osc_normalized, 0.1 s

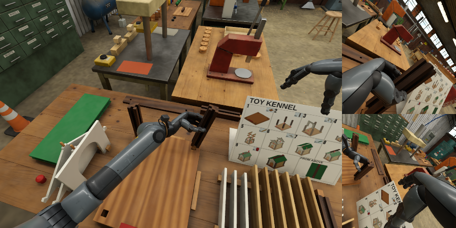R 473 -377 385, -1 0 -100, 91 42 0, 96, tips 17 -13 122, 29 106 123, 6 107 125, -18 107 121. L 531 -128 173, -22 -95 -20, -97 19 15, 27, tips 17 -24 123, 25 -68 125, 6 -68 124, -14 -68 121. Base. Head 0 49. Camera 129 0 700, 66 0 -75, 0 -100 0

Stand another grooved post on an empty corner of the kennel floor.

[0.000, 0.000, 0.000, 0.000, 0.000, 0.000, -1.00, 0.000, 0.000, 0.000, 0.000, 0.000, 0.000, 0.000, 0.000, 0.000, 0.000, 0.000, 0.000, 0.003, -0.003, -0.006, 0.000, 0.000, 0.000, 0.74, 0.000, 0.000, 0.000, 0.000, 0.000, 0.000, 0.000, 0.000, 0.000, 0.000, 0.000, 0.000, 0.000, 0.000, 0.000, 0.000, 0.000]
